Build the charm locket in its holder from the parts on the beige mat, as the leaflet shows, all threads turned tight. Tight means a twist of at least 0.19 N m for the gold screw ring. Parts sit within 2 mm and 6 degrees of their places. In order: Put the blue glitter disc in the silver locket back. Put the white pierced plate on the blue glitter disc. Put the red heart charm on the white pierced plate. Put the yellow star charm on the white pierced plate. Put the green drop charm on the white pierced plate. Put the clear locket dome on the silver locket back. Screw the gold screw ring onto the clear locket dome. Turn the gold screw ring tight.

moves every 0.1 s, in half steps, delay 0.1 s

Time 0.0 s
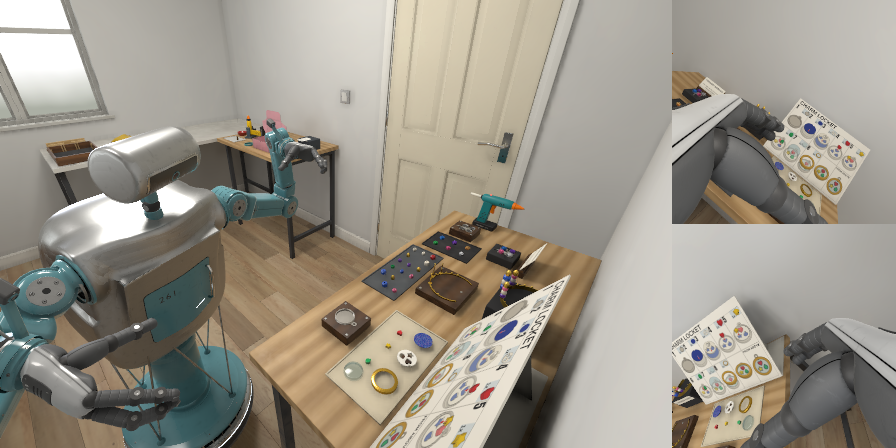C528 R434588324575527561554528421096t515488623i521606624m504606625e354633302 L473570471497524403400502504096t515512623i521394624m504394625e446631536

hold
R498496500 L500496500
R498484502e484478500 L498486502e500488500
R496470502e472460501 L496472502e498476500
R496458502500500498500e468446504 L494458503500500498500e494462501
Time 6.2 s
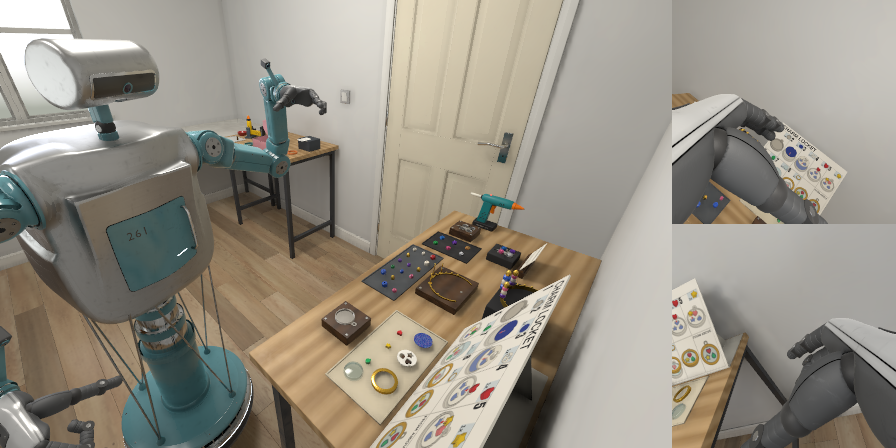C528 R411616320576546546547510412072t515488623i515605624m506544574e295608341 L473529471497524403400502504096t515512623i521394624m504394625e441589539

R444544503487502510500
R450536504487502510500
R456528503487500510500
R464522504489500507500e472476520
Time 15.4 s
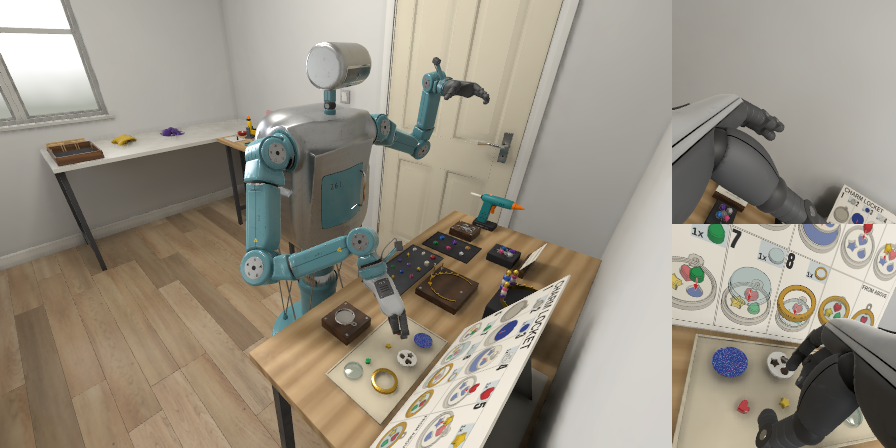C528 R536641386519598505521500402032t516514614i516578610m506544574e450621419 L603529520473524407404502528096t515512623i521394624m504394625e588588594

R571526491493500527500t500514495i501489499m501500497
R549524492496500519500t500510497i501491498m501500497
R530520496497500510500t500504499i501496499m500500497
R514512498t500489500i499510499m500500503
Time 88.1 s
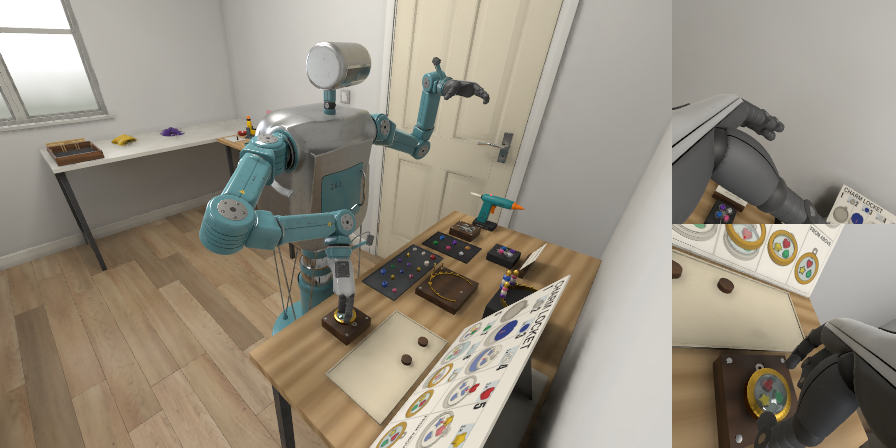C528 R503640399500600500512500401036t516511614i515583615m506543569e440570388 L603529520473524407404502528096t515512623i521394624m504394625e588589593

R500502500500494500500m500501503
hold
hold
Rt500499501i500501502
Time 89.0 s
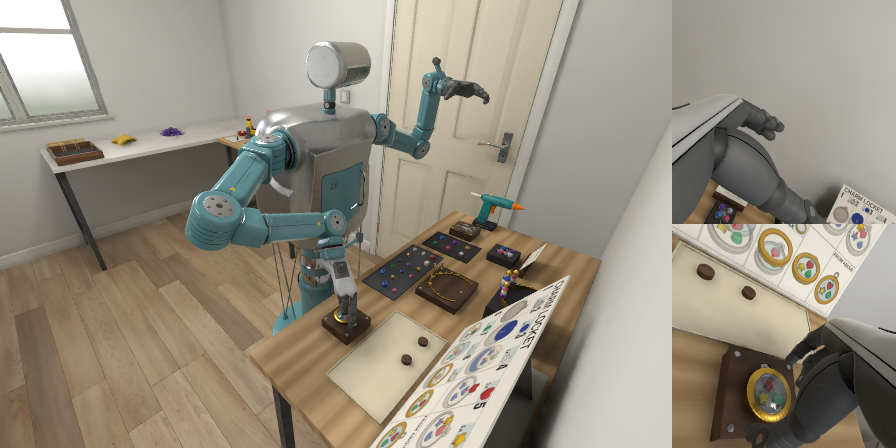C528 R503640399500600500525500403057t517499623i514598624m506544574e436569389 L603529520473524407404502528096t515512623i521394624m504394625e588589593

Rt500496500i500505500
Rt500498500
hold
hold
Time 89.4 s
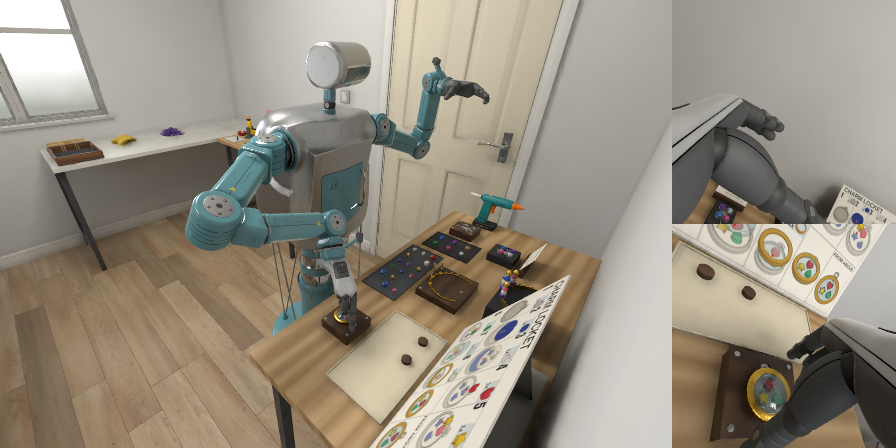C528 R503640399500600500525500403071t515488623i515605624m506544574e436569389 L603529520473524407404502528096t515512623i521394624m504394625e588589593

R500502498500452500500t500506501i500495501
R500504498502404500500t500512501i500490501
R498502498500386500500t500513501i500487501
R498500500500392500500t500511501
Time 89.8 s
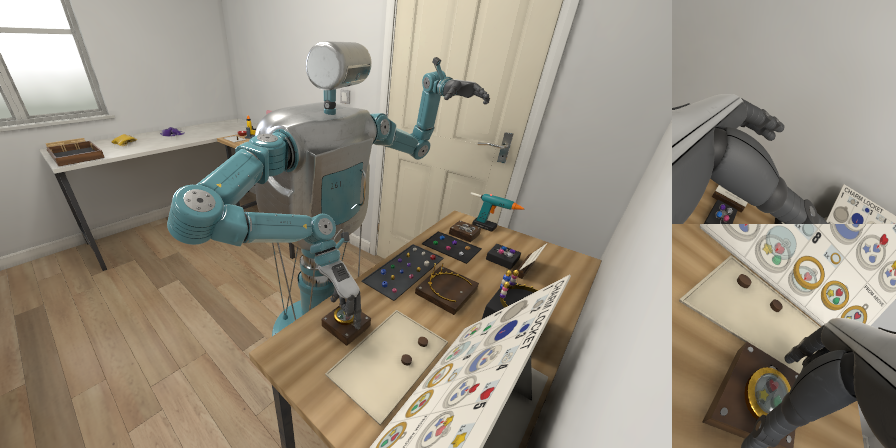C528 R503641399499600501562501422060t515495624i515596626m506544574e427567391 L603529520473524407404502528096t515512623i521394624m504394625e588589593

R500500500500404498500i500492499
R500498498502420498500t500504498i500497499
R500498498502430498500t500500499i500496500
R502498498500434498500t500503499e502484498
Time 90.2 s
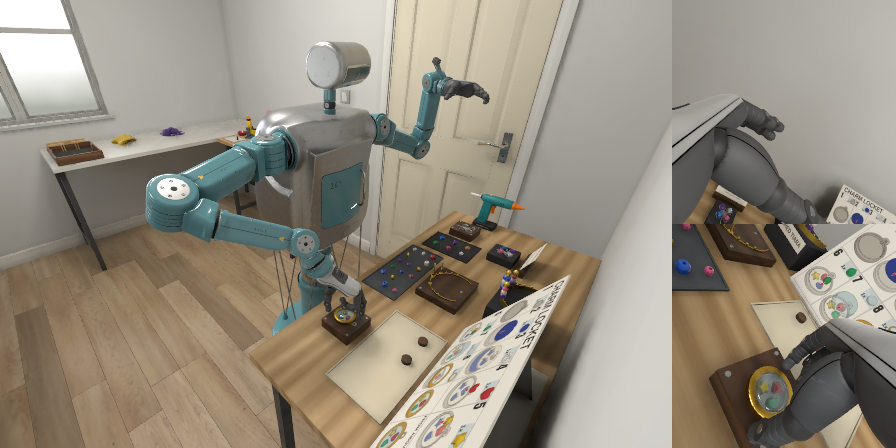C528 R503641399499600500597501475045t515505625i515587625m506544574e414563397 L603529520473524407404502528096t515512623i521394624m504394625e588589593

R502500500500436500500t500501500i500496500
R500500498500438500500t500506500i500493500m500500498
R500500500500438500500t500501500i500500499m499500500e521502489
R500500502500438500500t500502500i500503500m500500501e523514489
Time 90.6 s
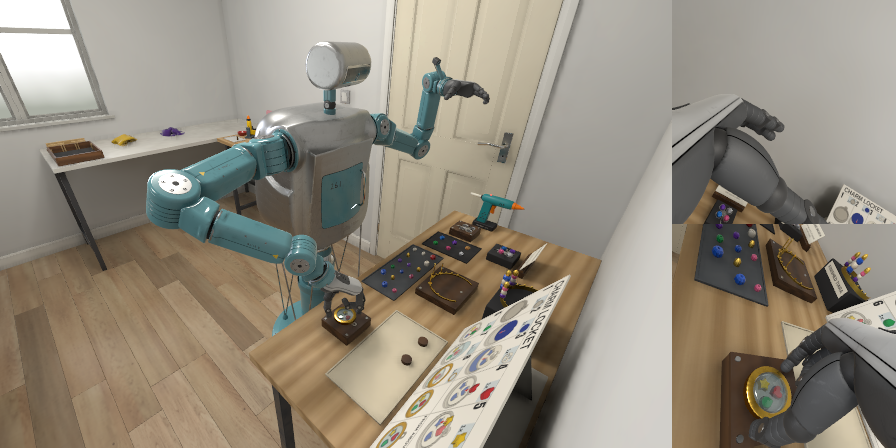C528 R503641399499600500598501519040t515508624i515581625m506544573e416561395 L603529520473524407404502528096t515512623i521394624m504394625e588589593

R500502502500424500500i500504500m500500501e531526486
R500500502502408500500
R500500504502396500500
R502498504500386500500
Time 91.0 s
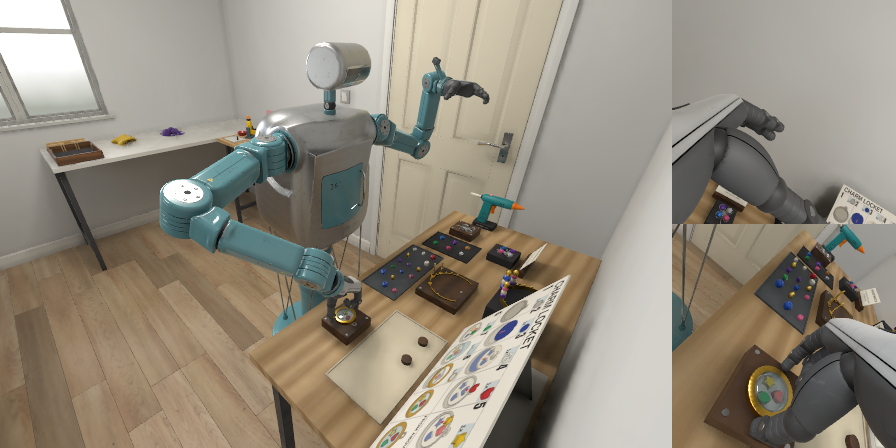C528 R503641399499600500572500570041t515509624i515585625m506544574e422564393 L603529520473524407404502528096t515512623i521394624m504394625e588589594

R502500502500378500500
R500500500500376500500
R500500500500376500500e603504489
R500500500498376500500
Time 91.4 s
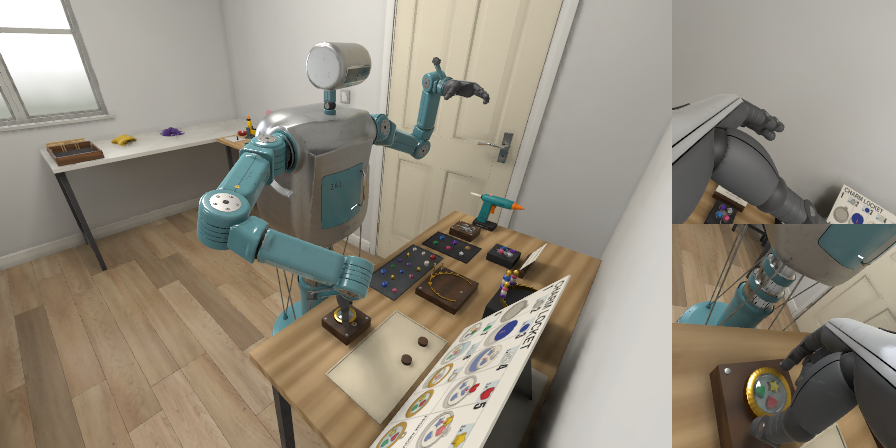C528 R503641399500600501495499600041t515509624i515585625m506544574e441568388 L603529520473524407404502528096t515512623i521394624m504394625e588588594

R500502500498398502500
R498510498498444502500
R498512498
hold
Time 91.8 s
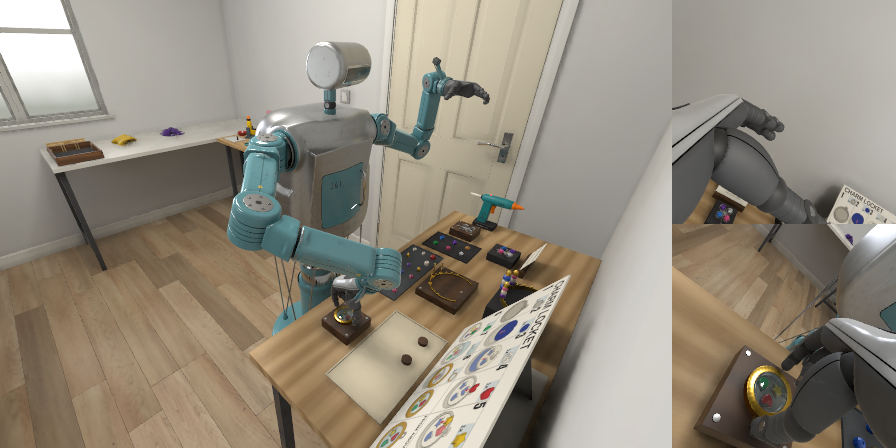C528 R503642399500600501441499581041t515509624i515585625m506544574e456569388 L603529520473524407404502528096t515512623i521394624m504394625e588589593

hold
hold
R500502500t500505500i500494500
hold
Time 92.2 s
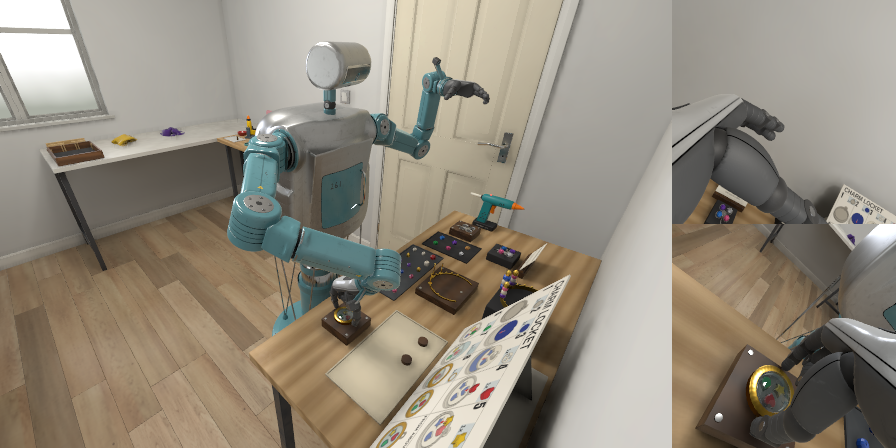C528 R503642399500600500441500581041t515509624i515585625m506544574e457569388 L603529520473524407404502528096t515512623i521394624m504394625e588589593

Rt500505500
Rt500501500i500498500
R502500500500508500500t500506500i500494500m500500498
R502500500500522500500t501510499i501489499m500500497e490494499
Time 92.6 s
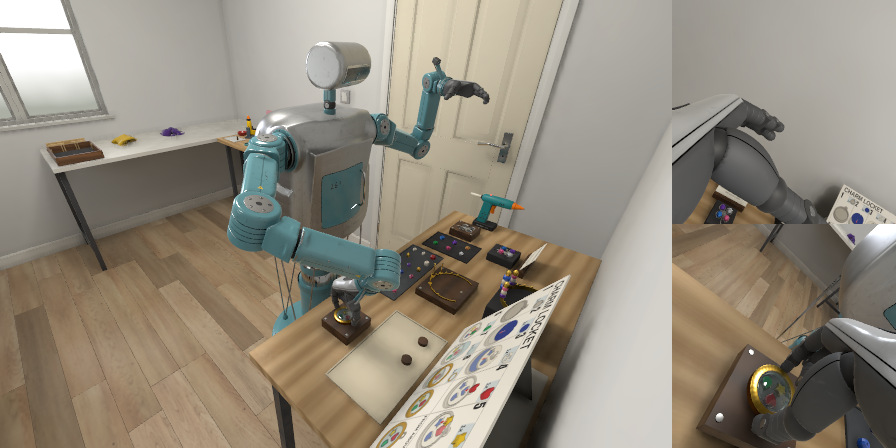C528 R503642399500600500441500581036t515511624i515581625m506544574e457569388 L603529520473524407404502528096t515512623i521394624m504394625e588589593

R500500500500556500500t501512499i501488499m500500497
R500500498500590498500t501513499i501487499m500500497
R500500498500608500500m500500497e416498502
R500500498500612500500m500500497
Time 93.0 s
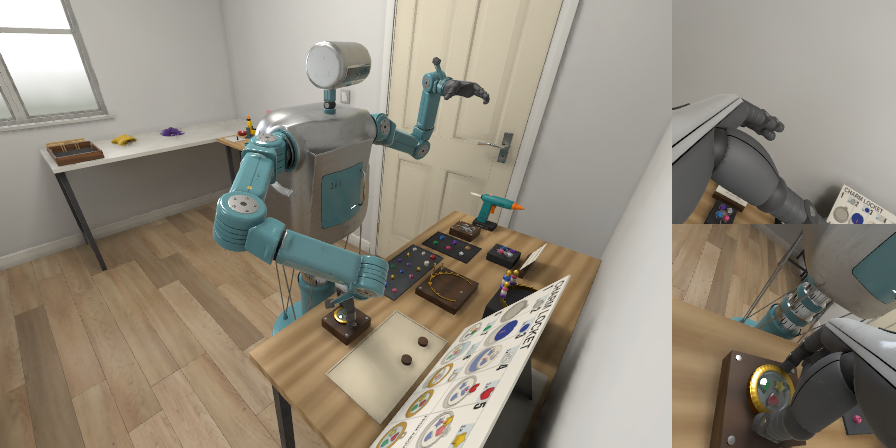C528 R503642399500600500474500597034t515513624i515580625m506544571e449569388 L603529520473524407404502528096t515512623i521394624m504394625e588589593

R500500498500612500500m500500497
R500500498500612498500e402488522
R500500498500612498500m500500497
R500500498500608498500
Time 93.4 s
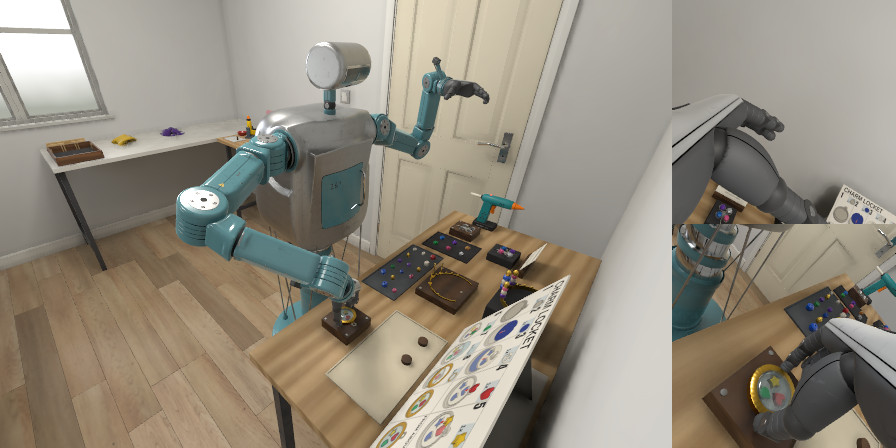C528 R503642399499600500560501580034t515513624i515580626m506544567e430567390 L603529520473524407404502528096t515512623i521394624m504394625e588588593

R500500500500594500500t502512499m500500497
R500500500500578500500
R500500500500568500500
R498500500500564498500m500501498
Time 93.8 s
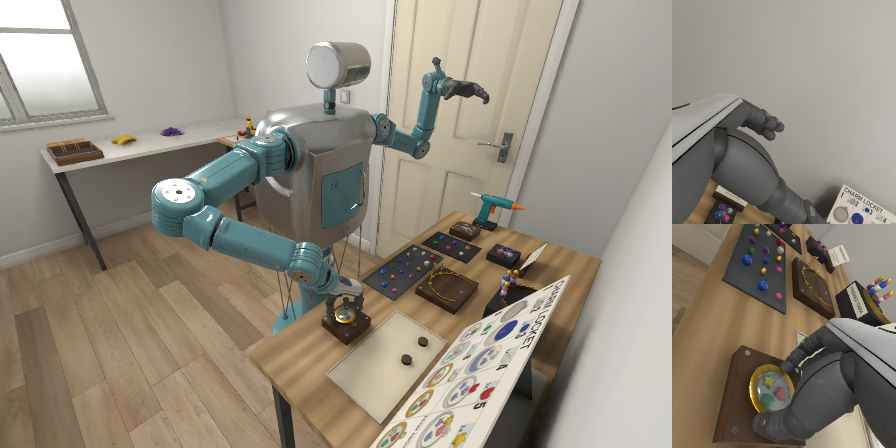C528 R503642399499600499596501529034t515513624i515580626m506544564e417565395 L603529520473524407404502528096t515512623i521394624m504394625e588589593

R498500502500564498500
R500502502500564500500
R500502500500568500500
R500500500500576500500
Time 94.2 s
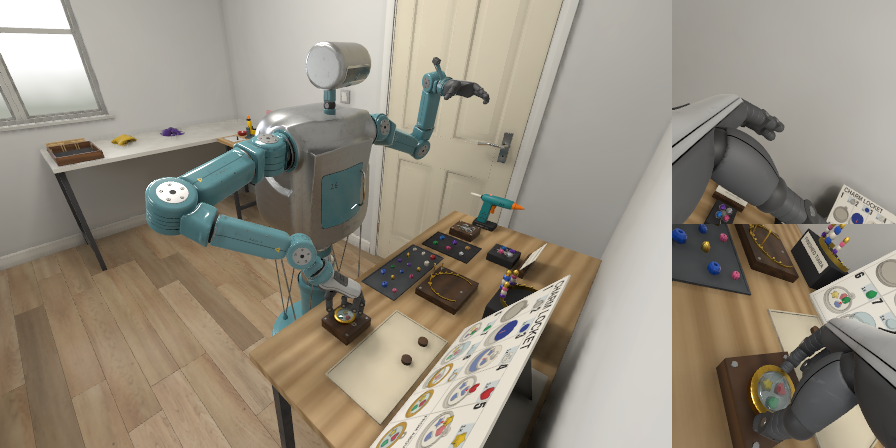C528 R503643399499600500599501484034t515513624i515580626m506545562e413565397 L603529520473524407404502528096t515512623i521394624m504394625e588589593

R500500500500582500500
R500500498500592500500e546524480
R500500500500604500500
R500500500500612500500
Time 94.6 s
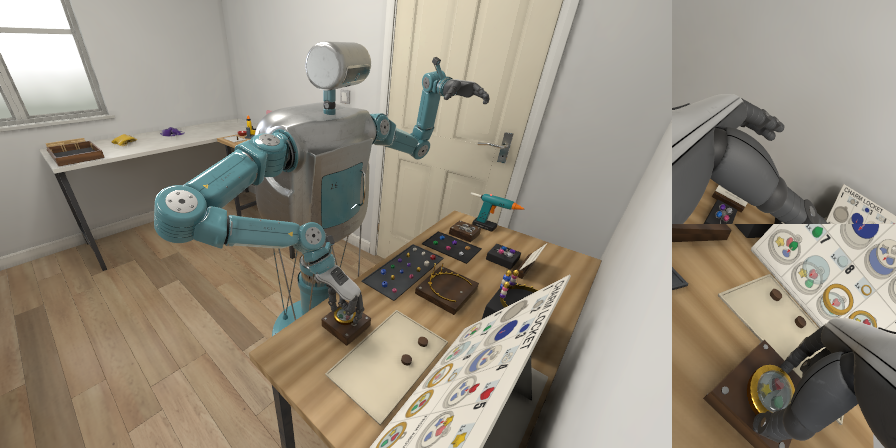C528 R503642399500600501572500431034t514513624i515580626m506545562e417569395 L603529520473524407404502528096t515512623i521394624m504394625e588589593

R500502500498614500500e607548473
R500502500498614502500
R502500500498612502500
R500500500500612504500e600536498
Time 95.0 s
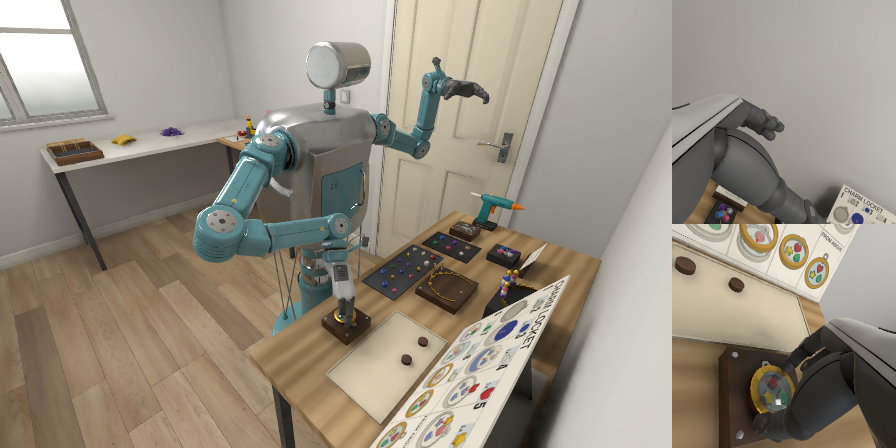C528 R503643399501600500501500400034t514513624i515580626m506545562e437578391 L603529520473524407404502528096t515512623i521394624m504394625e588588593

R500502502500614504500e604494493
R500500502500598504500e584470492
R500498502500568502500e554474495
R500500502500538502500
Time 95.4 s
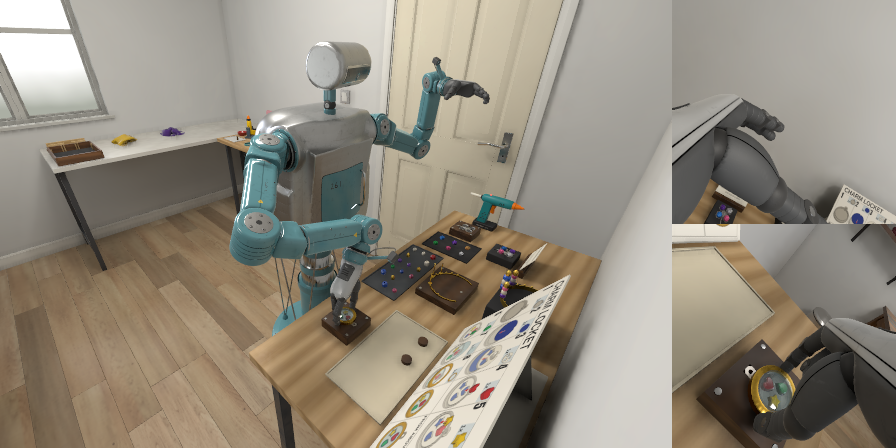C528 R503643399501600500435500424034t514513624i515580626m506545562e455579390 L603529520473524407404502528096t515512623i521394624m504394625e588588593

hold
hold
hold
Rt501506500i500494500
R502500500t499500500i500499500e504488498
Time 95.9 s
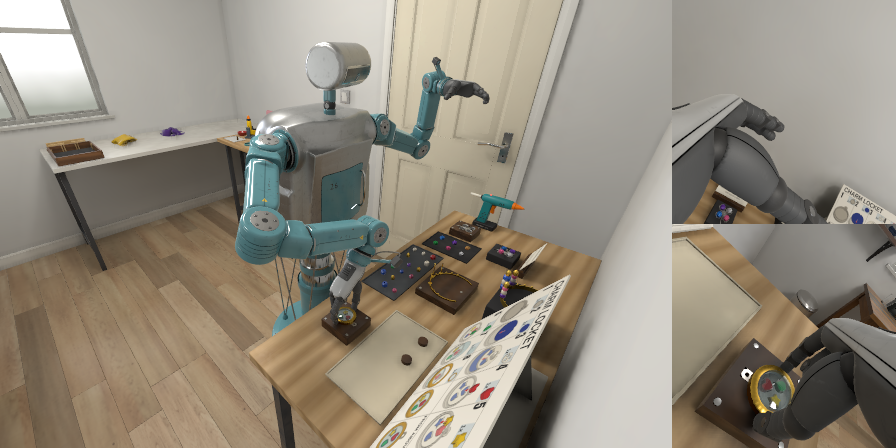C528 R503643399500600500427500432034t515513624i515580626m506545562e458578390 L603529520473524407404502528096t515512623i521394624m504394625e588589594

Rt500499500i500501500e506486497
Rt500498500i500501500
R500500500t500497500i500501500
Rt500497500i500502500
Rt500497500i500503500
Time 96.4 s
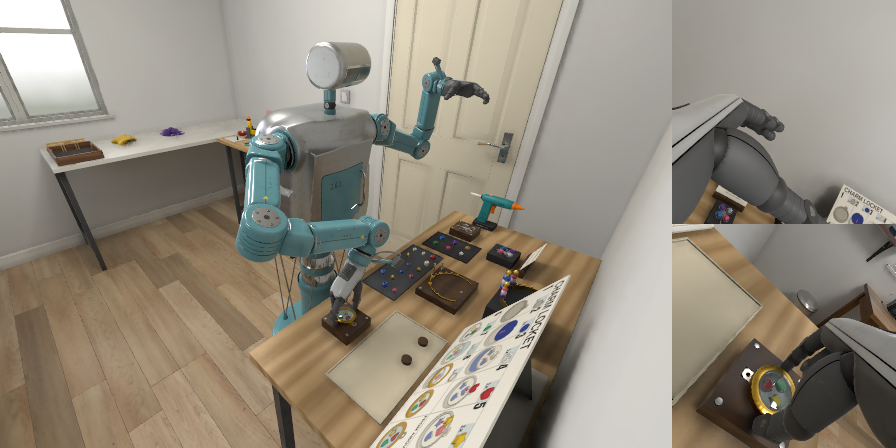C528 R503643399500600500427500432039t514510625i515583626m506545562e459577389 L603529520473524407404502528096t515512623i521394624m504394625e588589593

hold
R500498500500496500500t501499500m500499505
R500492500500486500500m500498507e498484496
R498490500500458500500m500498508e487474494
R498492498502422500500m500500506e465470492
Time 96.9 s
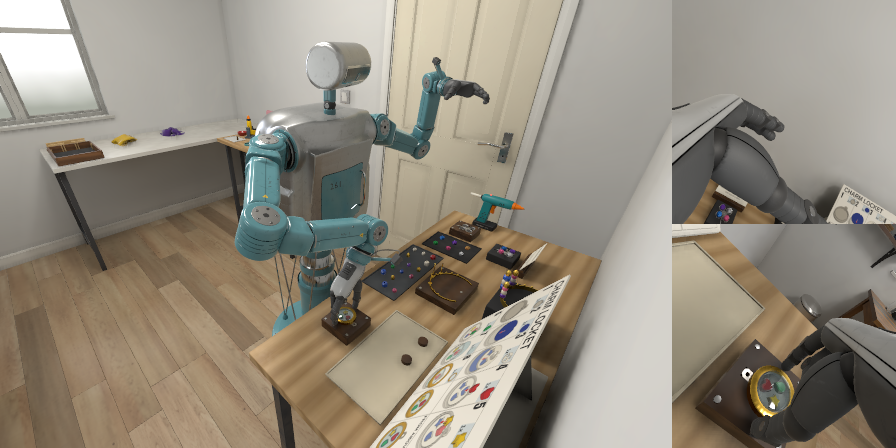C528 R503641399500600500432500426041t515508625i515585626m506543568e459575389 L603529520473524407404502528096t515512623i521394624m504394625e588589593

R500496500502396500500m500501505e443468493
R500498500500388500500
R500498500500386500500
R500498500500386500500m500500501
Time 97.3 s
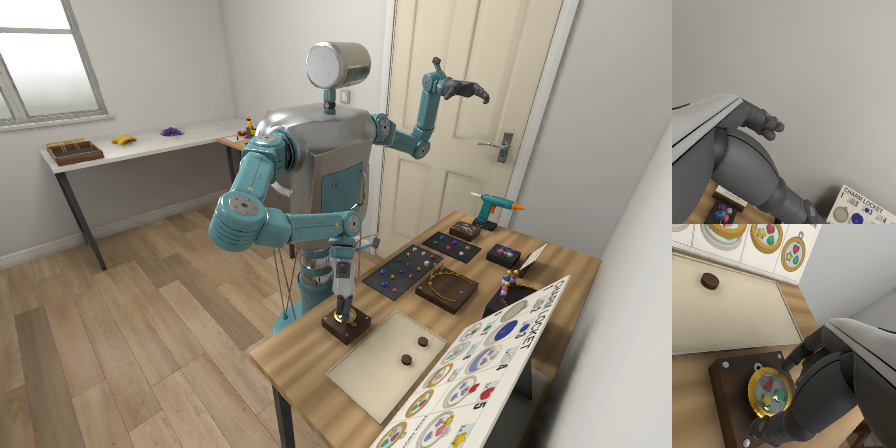C528 R503641399500600500498500400041t515508625i515586626m506544574e448569388 L603529520473524407404502528096t515512623i521394624m504394625e588588593

R500500500500386500500
R500500500502386500500
R500500498502392498500
R500500498502402498500
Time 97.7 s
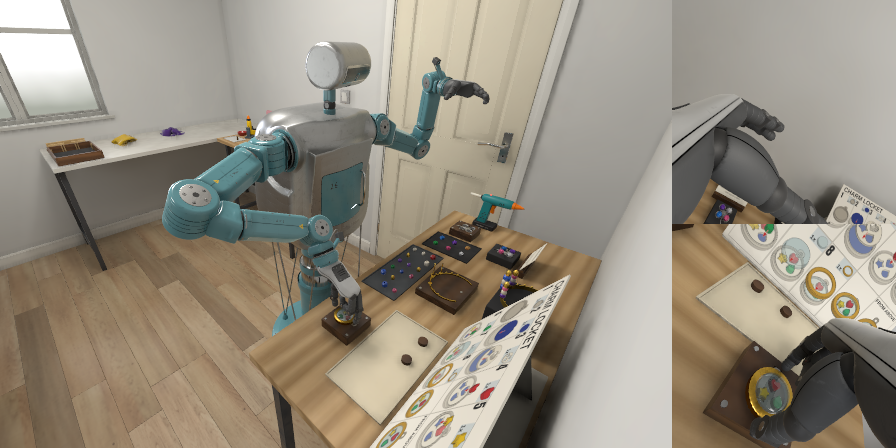C528 R503641399498600500571502430041t515508625i515586626m506543574e425564391 L603529520473524407404502528096t515512623i521394624m504394625e588589593

R498500498502412498500
R500500498502424498500e481480508
R502500498502434498500
R502498498500440500500
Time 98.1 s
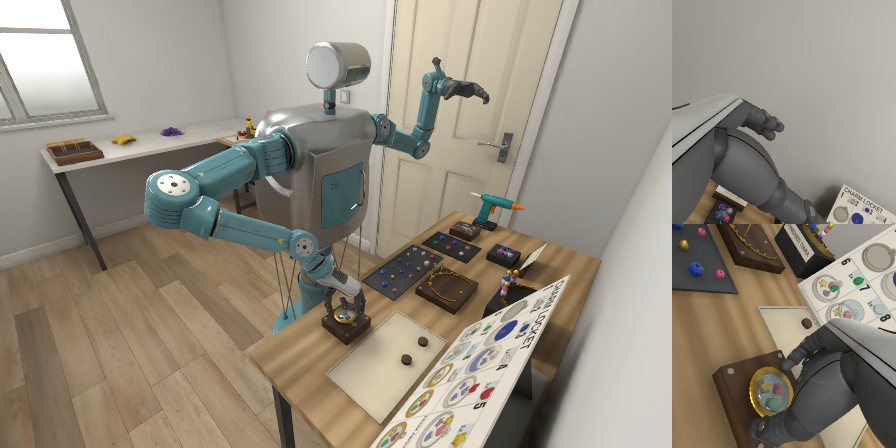C528 R503641399499600501598501483041t515508625i515586626m506543574e415561396 L603529520473524407404502528096t515512623i521394624m504394625e588589593

R502500498500442500500e511498495
R500500498500440500500
R500500500500436500500e517514492
R502498502500434500500
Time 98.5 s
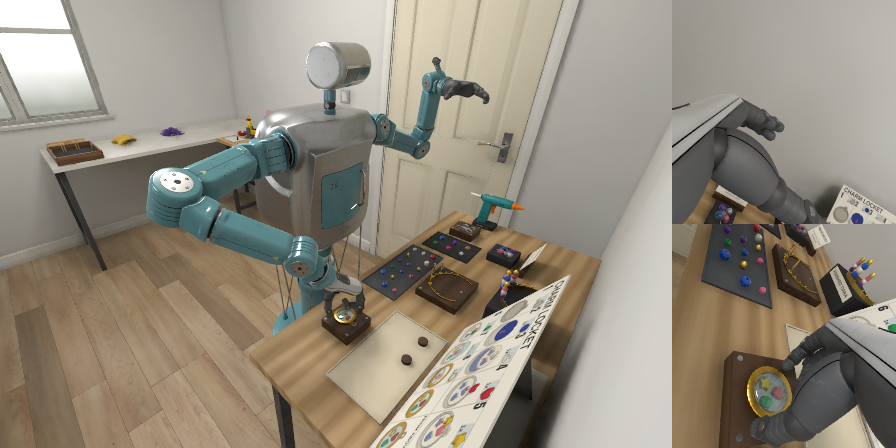C528 R503641399499600500597501524041t515508625i515586626m506543574e417559395 L603529520473524407404502528096t515512623i521394624m504394625e588588593

R500502502500428500500e533522486
R500500502500410498500
R500500502502392500500
R502498502502386500500
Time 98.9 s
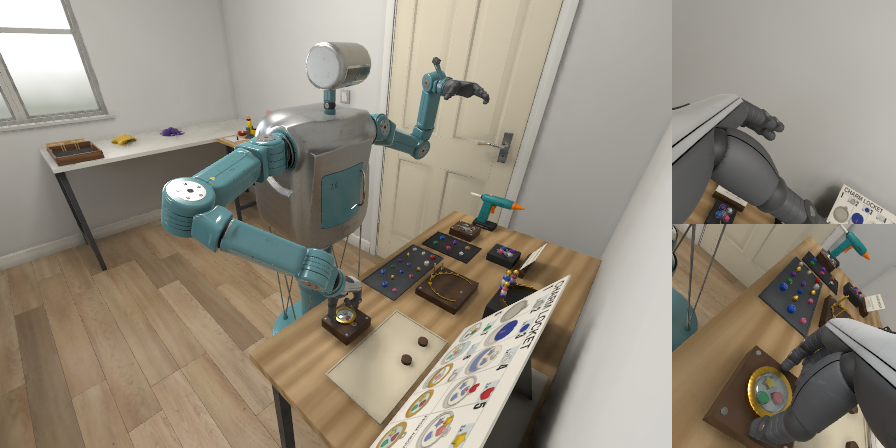C528 R503641399499600500568501573041t515508625i515586626m506543574e424563392 L603529520473524407404502528096t515512623i521394624m504394625e588589593

R502500502502384500500
R500500502500384500500e601504484
R498502500500384500500
R498500498498386500500e590496497
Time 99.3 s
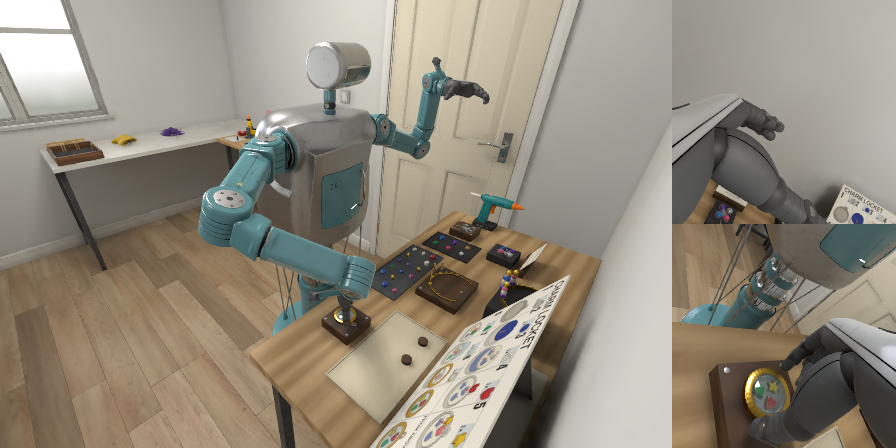C528 R503641400500600501493499600041t515508625i515586626m506543574e443566387 L603529520473524407404502528096t515512623i521394624m504394625e588589593

R500502498498402500500
R500508498498444500500
R498514500
hold
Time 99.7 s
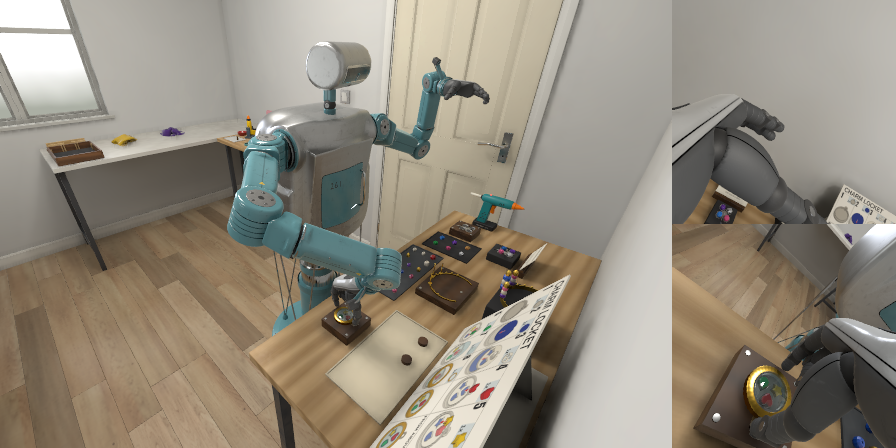C528 R503642400500600501441499581041t515508625i515586626m506543574e457566388 L603529520473524407404502528096t515512623i521394624m504394625e588589593

R500502500498500500500
R500500500
hold
hold
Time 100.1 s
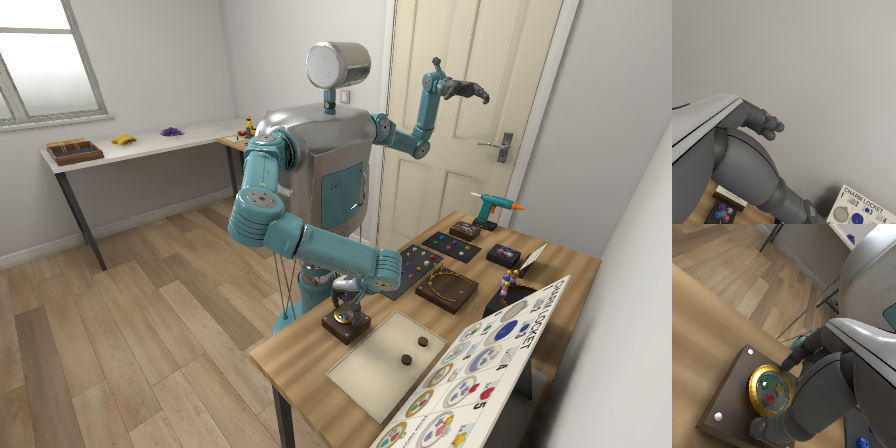C528 R503642399500600500441500581041t515508625i515586626m506543574e458567388 L603529520473524407404502528096t515512623i521394624m504394625e588589593

Rt500504500i500497500
R500502500
hold
Rt500503500i500497500
R500500500500506500500t500503500i500496500
R500500500500516500500t500498500
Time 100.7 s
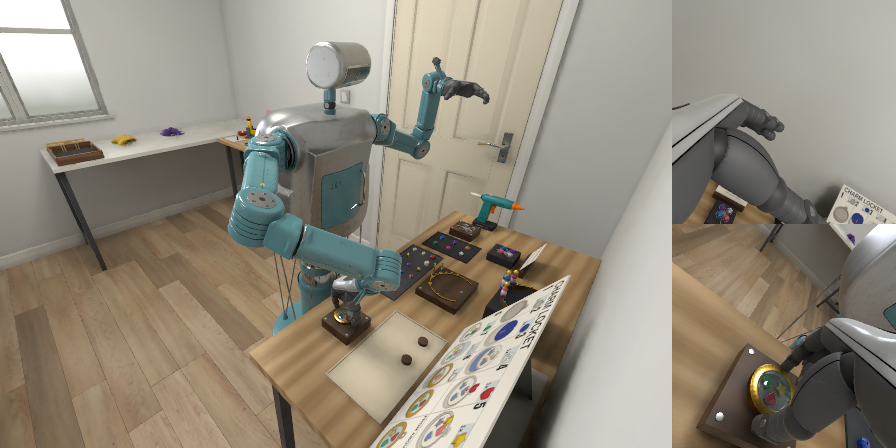C528 R503643399500600500441500581037t515511625i515582626m506543574e458567388 L603529520473524407404502528096t515512623i521394624m504394625e588589593

R500500498500548500500t500501500i500499500e468498498
R500500498500584500500t501506499i501495499m500500498
R500500498500606498500t501511499i501490499m500500497
R500500498500612498500t501511499i501489499m500500497e406496507
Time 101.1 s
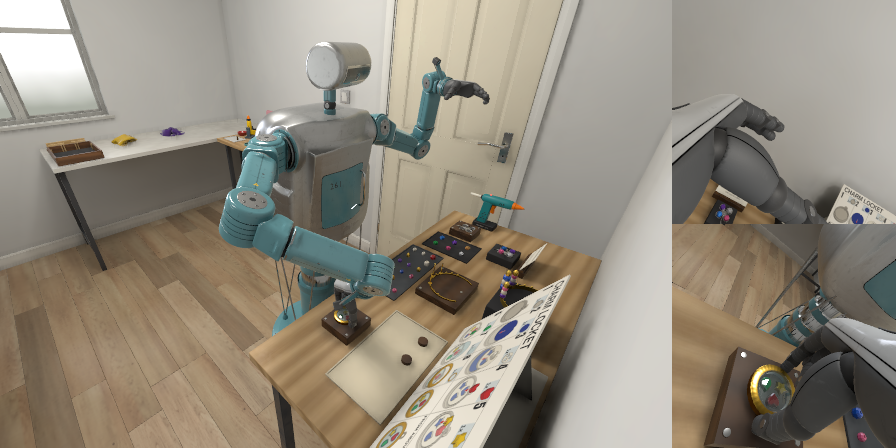C528 R503643399499600500470500596036t515512624i515581626m506543574e451567387 L603529520473524407404502528096t515512623i521394624m504394625e588589593

R500500498500612500500t501512499i501487499m500500497
R500500498500612500500m500500497
R500500498500610498500t502512499m500500497e408486523
R498500498500608498500m500500497
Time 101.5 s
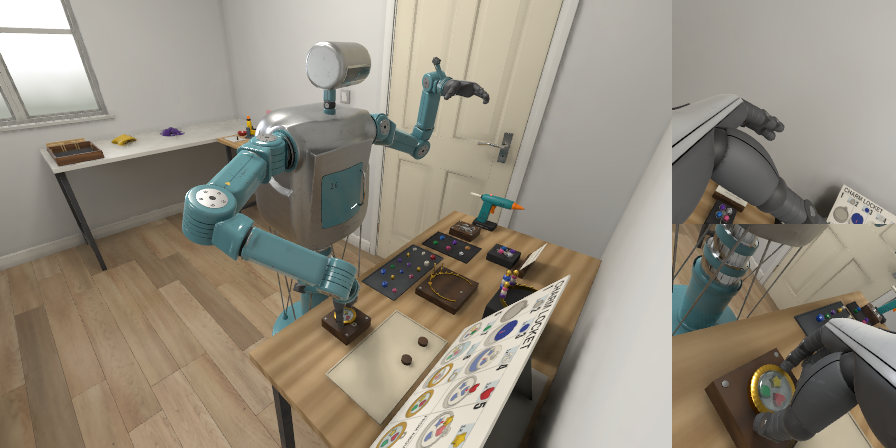C528 R503643399499600500548501588034t514513624i516580626m506544570e432566390 L603529520473524407404502528096t515512623i521394624m504394625e588589593

R500500500500596498500
R500500500500578500500m500500497
R500500500500566500500
R500500500500564500500m500500497
